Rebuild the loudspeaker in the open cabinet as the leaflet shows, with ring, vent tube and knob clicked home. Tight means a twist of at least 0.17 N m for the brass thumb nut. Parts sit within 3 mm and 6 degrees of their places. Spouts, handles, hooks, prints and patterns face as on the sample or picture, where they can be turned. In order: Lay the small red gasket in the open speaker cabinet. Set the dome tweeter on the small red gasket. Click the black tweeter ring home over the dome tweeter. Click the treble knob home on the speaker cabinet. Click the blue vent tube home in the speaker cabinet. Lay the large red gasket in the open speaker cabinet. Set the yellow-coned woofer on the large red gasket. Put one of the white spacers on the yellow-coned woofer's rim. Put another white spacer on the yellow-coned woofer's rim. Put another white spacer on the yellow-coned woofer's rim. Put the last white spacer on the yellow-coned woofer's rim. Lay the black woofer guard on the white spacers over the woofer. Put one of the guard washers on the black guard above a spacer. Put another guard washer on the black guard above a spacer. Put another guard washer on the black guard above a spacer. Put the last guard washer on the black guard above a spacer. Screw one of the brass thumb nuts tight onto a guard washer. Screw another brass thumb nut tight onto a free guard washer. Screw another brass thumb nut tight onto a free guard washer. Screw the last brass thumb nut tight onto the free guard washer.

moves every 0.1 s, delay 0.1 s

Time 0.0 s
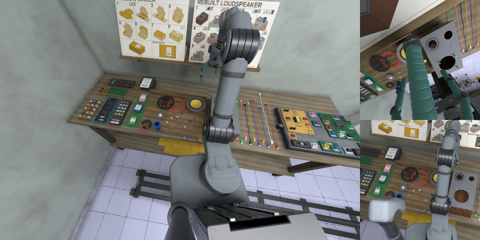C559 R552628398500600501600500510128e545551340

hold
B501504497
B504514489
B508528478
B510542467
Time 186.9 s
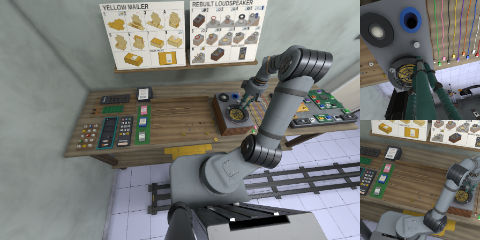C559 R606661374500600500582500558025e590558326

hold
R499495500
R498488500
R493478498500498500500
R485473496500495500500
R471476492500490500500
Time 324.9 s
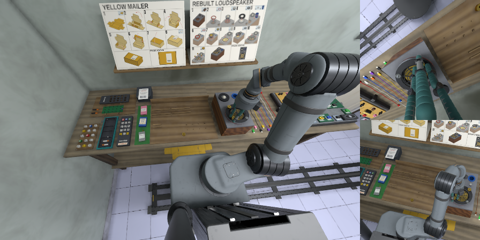C559 R586660350500600500411500454035e581548305

R500499499500444501500
R500500499500445501500
R500500500500444501500
R500500500500444500500
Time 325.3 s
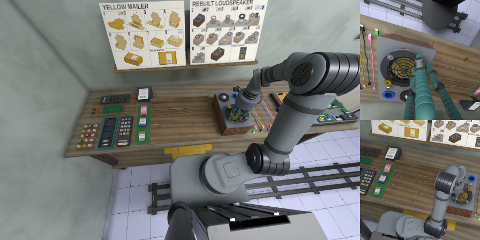C559 R586660350500600500474500403035e582548305

R500500500500444500500e501503497
R500500500500444501500
R500500500500444501500
R500500500500444500500
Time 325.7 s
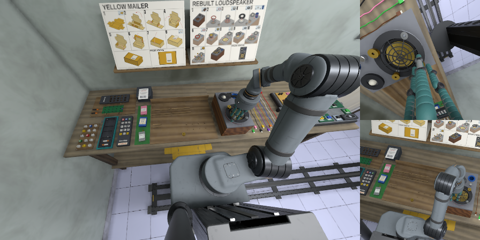C559 R585659350500600500554500416035e582549305

R500500500500444500500
R500500500500444500500
R500500500500444500500
R500500500499444500500
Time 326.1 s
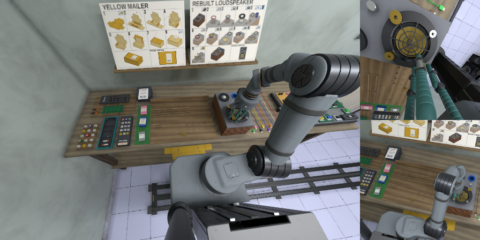C559 R585660350500600501599500484035e582549304

R500500500499444501500
R500500501500444501500
R500500500500444500500
R500500500500444500500
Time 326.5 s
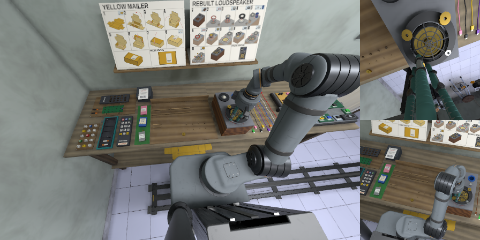C559 R585660350500600500584500554035e582549304

R500500500500444500500
R500500500500444500500e501502498
R500500500499444500500
R500500500500443500500
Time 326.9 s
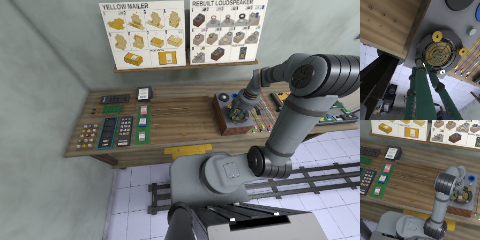C559 R585660350500600500506500600035e582549304

R500501501500444500500
R500500500500452500481
R500500499500490500500
R500500499500532500500
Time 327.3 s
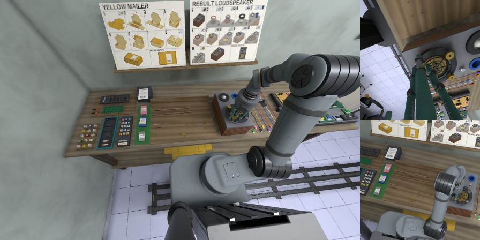C559 R585660350500600501453500588029e582549304

R500500500500552500500
R500500501500556500500e501502499
R500500501500557500500
R500500501500556500500
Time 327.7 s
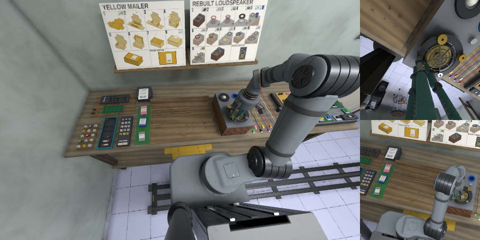C559 R585660350500600500531500595023e582549304

R500500501500556500490
R500500501500556499500
R500500501500556499500
R500500501500556499500
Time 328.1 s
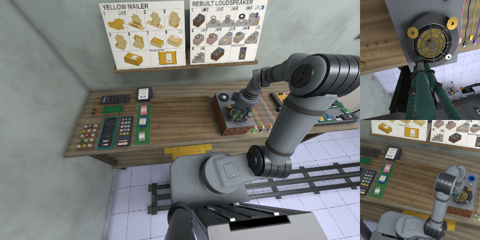C559 R585660350500600500591500541022e582549305

R500500501500556500500e501501499
R500500501500555500500
R500500501500556499500
R500500501500554499500
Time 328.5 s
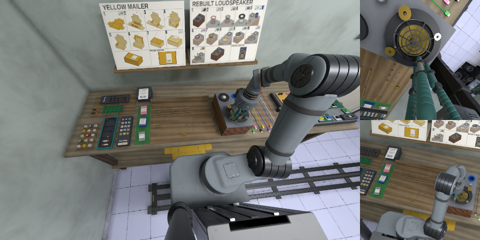C559 R586660350500600500591500460022e582549305

R499500501500542499500
R499500501500529500500
R499500501500524500500
R499500501500523499500
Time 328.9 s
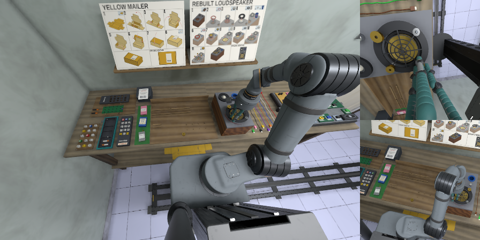C559 R586660350500600499560500420022e582549305

R499500501500522499500
R499500501500521500500e501502497
R499500501501516500500
R499500501501511500500
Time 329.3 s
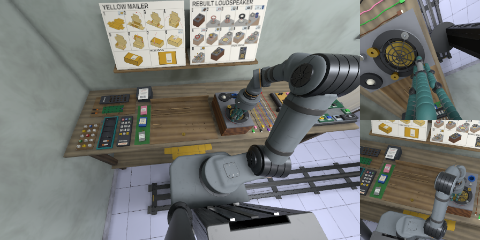C559 R586660350500600499536500407022e582549305

R500500500500497500500
hold
hold
hold
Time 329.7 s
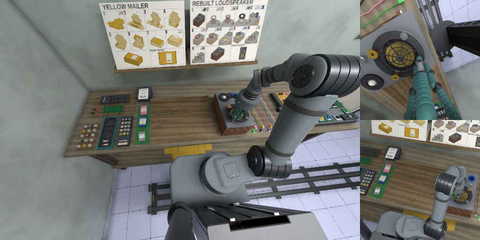C559 R586660350500600500536500407022e582549304

hold
R500500500500503500500
R500500500500508500500
R500500500500511500500
R500500500500510500500
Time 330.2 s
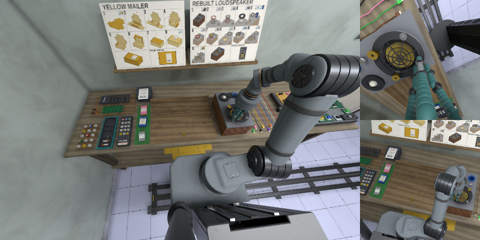C559 R586660350500600500532500405022e582549304

R500500500500507500500
hold
hold
R500500500500501500510
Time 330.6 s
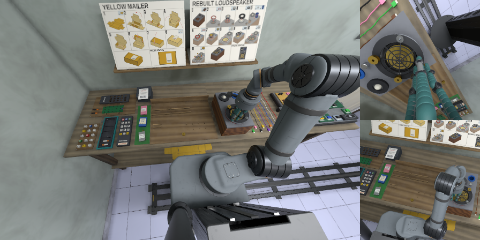C559 R586660350500600500523500403022e582549304

hold
hold
hold
hold
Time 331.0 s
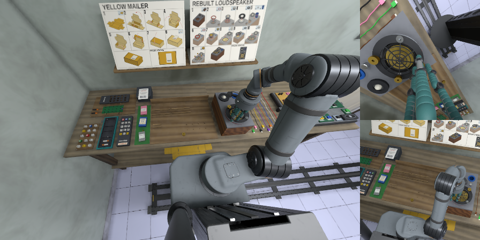C559 R586660350500600500522500402033e582549304

hold
R499494500500499500500
R498487500
R492481499500495500500
R484480498499490500500
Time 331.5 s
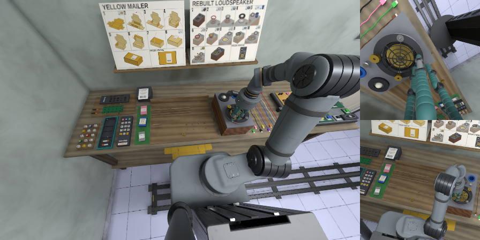C559 R585656350500600500523500403033e581547301

R472484497499483500500
R461490496500476500500
R453498494500472500500
R449504494500470500500
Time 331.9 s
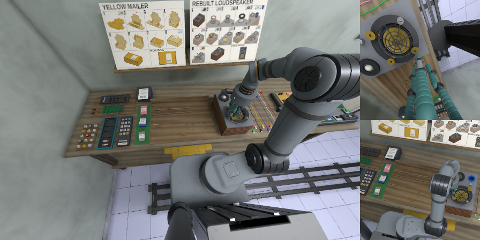C559 R571650348500600500551500414033e575545298

R448509494499469500500
R449512494499469501500
R450514494499469501500
R450517493500470501500
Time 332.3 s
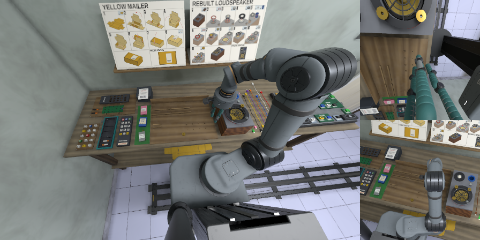C559 R549654345501600499584499446033e566545303

R451520494500471501500
R452523494500471501500
R454526495500472501500e467513517
R456528495499474501500
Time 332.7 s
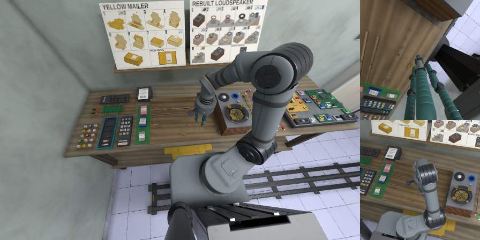C559 R528663342501600500599499488033e552549311

R461532495499477502500
R466535496500480502500
R476533498501486501500
R485529498500491501500
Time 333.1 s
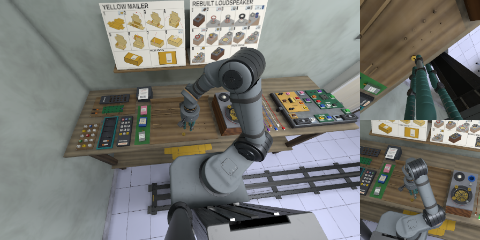C559 R512678340501600500598499521033e537557319

R492522499500495501500
R496514501
R499506501500499501500
hold
